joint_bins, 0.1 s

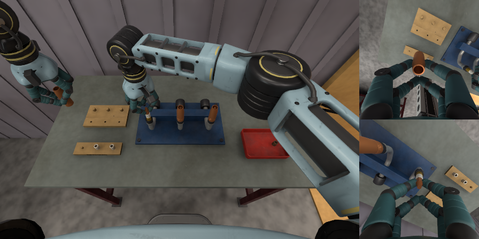R joints 87 -11 -92 57 -92 87 124, 473 121 180, 0 0 -100, -57 82 0, 5, tips 18 -10 130, 19 11 130, -19 5 128, -19 -5 128. L joints 99 73 -92 109 -85 96 -31, 440 337 263, 0 0 -100, 39 -92 0, 16, tips 19 15 130, 19 -17 130, -19 -4 127, -19 5 127. Torso joints 797. Base. Head 0 57. Camera 125 3 634, 55 0 -84, 0 -100 0

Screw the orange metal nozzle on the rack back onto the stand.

128 129 128 128 128 128 144 0 128 128 128 128 128 128 128 128 128 128 128 128 128 128 128 128 128 128 128 3 128 128 128 128 128 128 128 128 128 128 128 128 128 128 128 128 128 128
